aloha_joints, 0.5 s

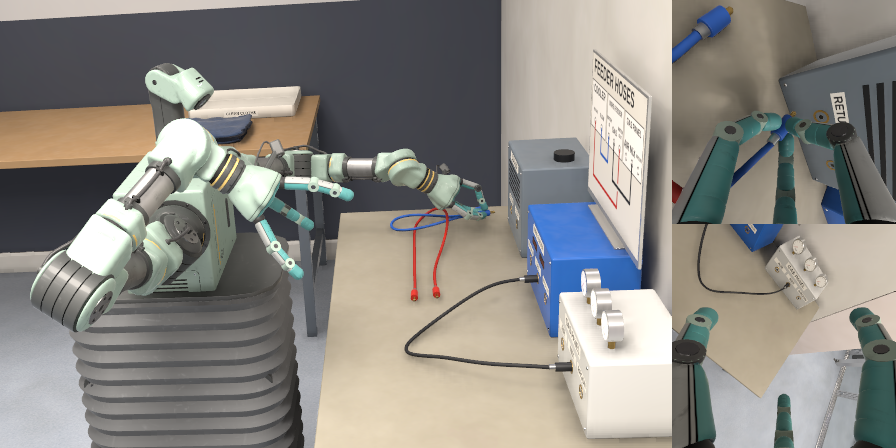R joints 40 103 18 140 -104 97 -88, 325 -350 350, 78 7 -62, 27 -93 23, 142, tips 0 -82 147, 71 41 147, -71 41 147. L joints 52 64 -51 90 -152 54 33, 663 490 51, 82 11 -56, 54 20 82, 10, tips 0 11 144, 13 -4 146, -14 -5 145. Torso joints 297. Base. Camera 461 -1690 880, -7 93 -36, 100 5 -6
[0.905, 1.110, -0.883, 1.570, -2.658, 0.938, 0.574, 0.07, 0.000, 0.011, 0.144, 0.013, -0.004, 0.146, -0.014, -0.005, 0.145, 0.700, 1.802, 0.320, 2.439, -1.807, 1.698, -1.533, 1.00, 0.000, -0.082, 0.147, 0.071, 0.041, 0.147, -0.071, 0.041, 0.147, 0.297, 0.000, 0.000, 0.000]

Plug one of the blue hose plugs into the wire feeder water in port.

[0.862, 1.089, -0.830, 1.793, -2.693, 1.033, 0.737, 0.00, 0.000, 0.007, 0.142, 0.001, -0.001, 0.140, -0.004, -0.002, 0.141, 0.700, 1.802, 0.320, 2.439, -1.808, 1.699, -1.533, 1.00, 0.000, -0.082, 0.147, 0.071, 0.041, 0.147, -0.071, 0.041, 0.147, 0.297, 0.000, 0.000, 0.000]
